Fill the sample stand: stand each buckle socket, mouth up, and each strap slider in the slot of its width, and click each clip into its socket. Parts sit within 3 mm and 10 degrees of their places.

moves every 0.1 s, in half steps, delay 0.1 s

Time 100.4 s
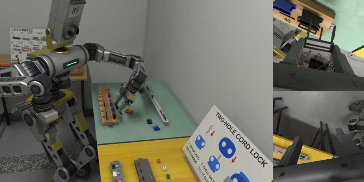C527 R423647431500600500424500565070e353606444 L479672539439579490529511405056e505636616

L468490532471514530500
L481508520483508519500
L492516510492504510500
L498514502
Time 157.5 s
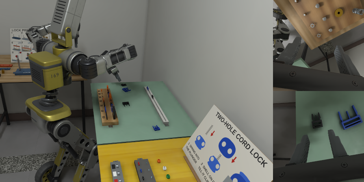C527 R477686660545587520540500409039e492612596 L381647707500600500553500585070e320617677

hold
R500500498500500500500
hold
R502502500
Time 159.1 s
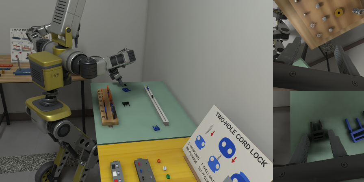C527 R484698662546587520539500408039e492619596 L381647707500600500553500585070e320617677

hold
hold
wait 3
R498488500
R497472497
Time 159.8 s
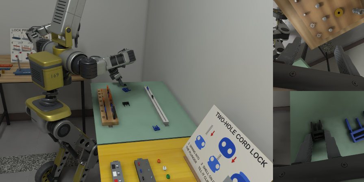C527 R484698662546587520539500408025e492619596 L381647707500600500553500585070e320617677

R493454494499500504500
R487446487498502508500
R482456469493504521500
R476472452490504535500
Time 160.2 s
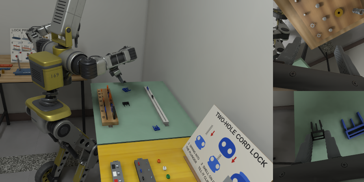C527 R481689660542589519538501408025e496613593 L381647707500600500553500585070e320617677

R468480431486506552500
R459478415482508564500
R456476404478508571500
R453472399477508575500
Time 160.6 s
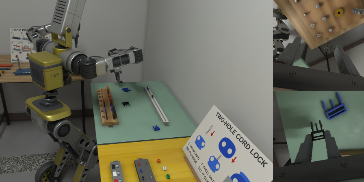C527 R474683645506600507532505406025e508614577 L381647707500600500553500585070e320617677

R451470399475508576500e544534413
R452468403473508574500e532538421
R459472415475506564500e524534430
R469482429478504551500e514536448
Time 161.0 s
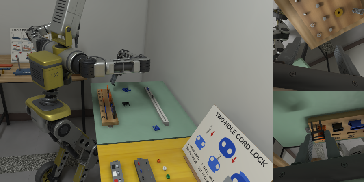C527 R464677624454589492524504403025e515621560 L381647707500600500553500585070e320617677

R479496454484504535500e508528463
R488510473491502523500e502522480
R495520487
R499516496
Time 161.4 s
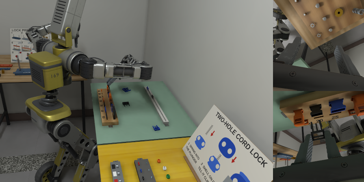C527 R460677616435575486522501402025e516626555 L381647707500600500553500585070e320617677

R500510500
R500504500
hold
hold
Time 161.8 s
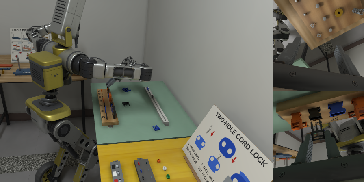C527 R460678615435575486522500402025e516627555 L381647707500600500553500585070e320617677

R500506500500500502500
R500510500
R500510500500502502500
R500508500
R500508500
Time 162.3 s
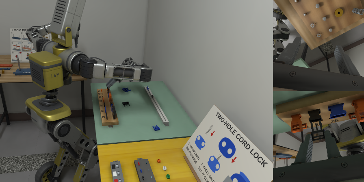C527 R460680615434574486521500402025e516628554 L381647707500600500553500585070e320617677

R498506500
R496504499
R492504498500500502500
R496504499497500512500
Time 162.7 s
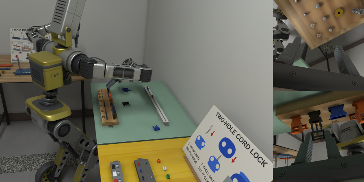C527 R460681615434574486521500402025e516629555 L381647707500600500553500585070e320617677

R502502500495500523500
R508502502493500529500
R510504502493500529500
R510504502494500527500
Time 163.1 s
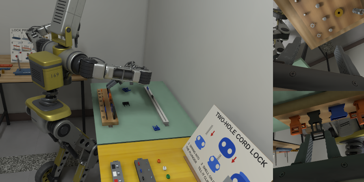C527 R460681615423561484521500402025e515634555 L381647707500600500553500585070e320617677

R508504502495500523500
R504506501497500514500
R502506500
R500504500
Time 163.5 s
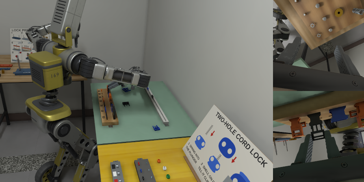C527 R462682616415549482521500402025e514638556 L381647707500600500553500585070e320617677

hold
hold
hold
R500504500
R500506500500498500500
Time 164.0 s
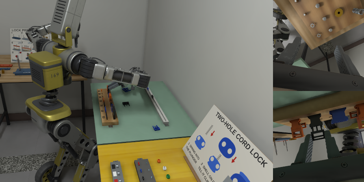C527 R462683616415550482521500402025e514638556 L381647707500600500553500585070e320617677

R500508498
R500508500
R500510500
R500512500
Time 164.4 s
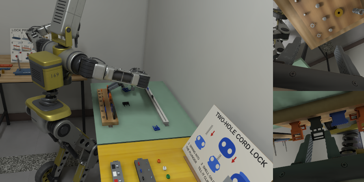C527 R462685616415549482521500402025e514639556 L381647707500600500553500585070e320617677

R500512500
R500516500
R500520500
R500522500
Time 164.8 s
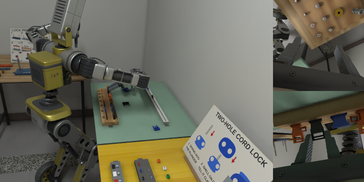C527 R462685616415548481522500402025e513640557 L381647707500600500553500585070e320617677

R500524498
hold
hold
R498512498
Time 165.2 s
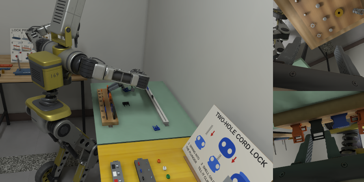C527 R462685616414547481522501402025e513640557 L381647707500600500553500585070e320617677

R498504498499502494510
R498502498499502496508
R500496500500500498500
R510486502
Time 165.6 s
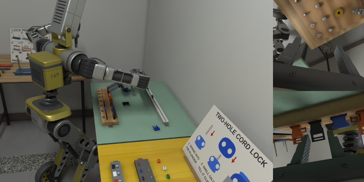C527 R462686615415549482521500402035e513640556 L381647707500600500553500585070e320617677

R519476506
R529466508498502498500
R535464510495504495500
R542480515489510485500e506466512
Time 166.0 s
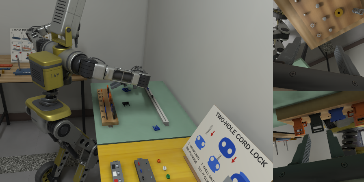C527 R467679617416551482520498402033e514636556 L381647707500600500553500585070e320617677

R550498523479518473500
R570508534468530458500
R591512543460542448484
R604512550460552440500
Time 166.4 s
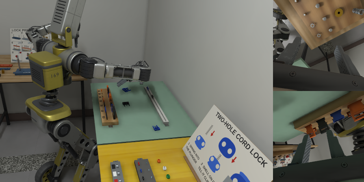C527 R482680624429569485495474403022e514627561 L381647707500600500553500585070e320617677

R610512551463560438500
R611510553469566438500
R613510554475570439500
R613510554482574441500
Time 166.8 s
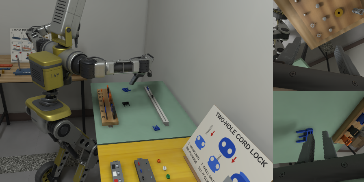C527 R506682635460591492440467427017e512619570 L381647707500600500553500585070e320617677

R611508551488574442500e478468542
R600506547495566450500
R583504539501556459500
R557506527502540472500
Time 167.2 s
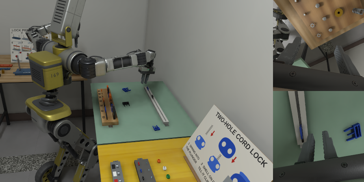C527 R527683644492600498406492467017e507614578 L381647707500600500553500585070e320617677

R535502518504524482500
R514502509502512490500
hold
R500502500
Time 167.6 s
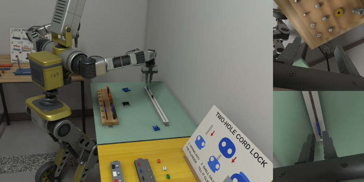C527 R531684646500600500402500479017e506614580 L381647707500600500553500585070e320617677

hold
hold
R500510500
R500522500
R500540500
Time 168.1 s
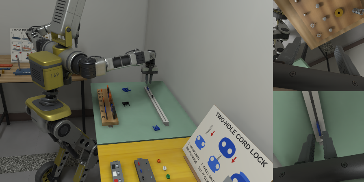C527 R531686646500600500402500478017e506616580 L381647707500600500553500585070e320617677

R500550500
R500544500
R498530500
R500514500
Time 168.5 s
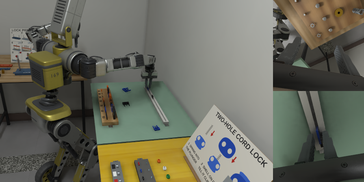C527 R531694646500600500402500479017e505620582 L381647707500600500553500585070e320617677

hold
hold
R500500500500500500482
hold
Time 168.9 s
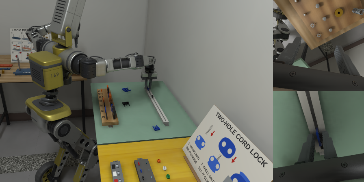C527 R531695646500600500402500478006e505621582 L381647707500600500553500585070e320617677

hold
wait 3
R500486500
R498472500
R494454499500500502500
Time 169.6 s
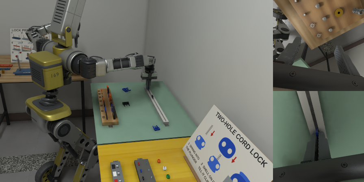C527 R531693646500600500402500478003e506619581 L381647707500600500553500585070e320617677

R487446493
R471456481501500504500
R449476470501500506500
R424488454500500510500
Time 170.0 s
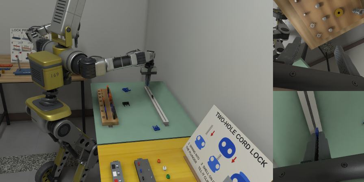C527 R527684644498600500402499478003e509612574 L381647707500600500553500585070e320617677

R406492444499500512500e525468434
R394494435499500514500
R386494434498500516500
R384492433500500516500
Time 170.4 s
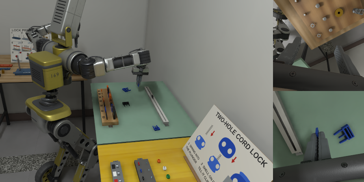C527 R506682632490600500403491478003e514607561 L381647707500600500553500585070e320617677

R384492431500500516500
R384492431500500516500
R384492433499500514500e506490464
R386492434499500514500e501488478
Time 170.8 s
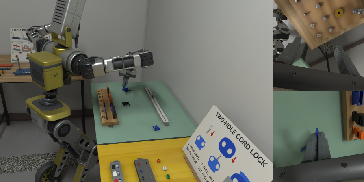C527 R482680618480598501404480478003e516605551 L381647707500600500553500585070e320617677

R389494436499500514500
R406500444499500514500
R424506454499500512500
R447526470500500508500
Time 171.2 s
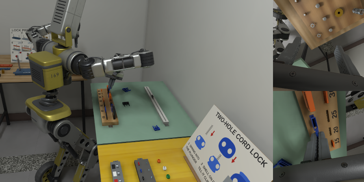C527 R460680605471596501407472478003e516605549 L381647707500600500553500585070e320617677

R469542483
R485544493500500502500
R495532497
R500518500
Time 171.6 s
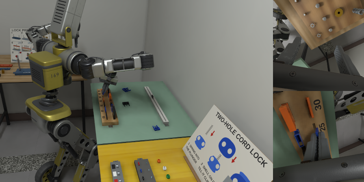C527 R454687602468595501407469478003e517610551 L381647707500600500553500585070e320617677

hold
hold
hold
R502504500
R502510500e499498504
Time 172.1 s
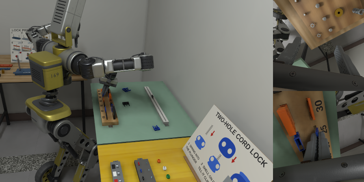C527 R454689602468595501407469478003e517610551 L381647707500600500553500585070e320617677

R500510500
R500508502
R500506502
R502506500
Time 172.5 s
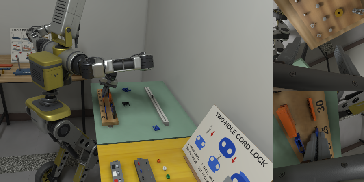C527 R454691602468595501407469478003e517610552 L381647707500600500553500585070e320617677

R505504497
R506502493500500498500
R505502495501500488500
R503502497499500475500
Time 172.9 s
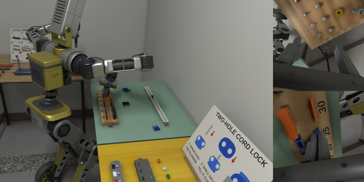C527 R455691601469595502407470478003e517610552 L381647707500600500553500585070e320617677

R502504498497500467500
R500504498497500467500
R500506498499500469500
R500506500498500473500
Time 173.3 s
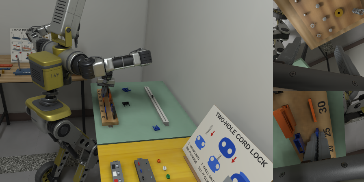C527 R454692601490599501403490478003e512606565 L381647707500600500553500585070e320617677

R500506500498500483500
R500508500
hold
hold
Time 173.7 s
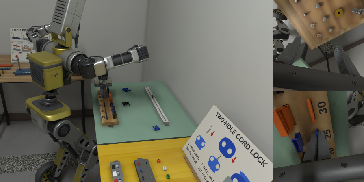C527 R454693601500600500402500478003e510605570 L381647707500600500553500585070e320617677

hold
R500500498500500500510
R500500500500500500508
R500500500
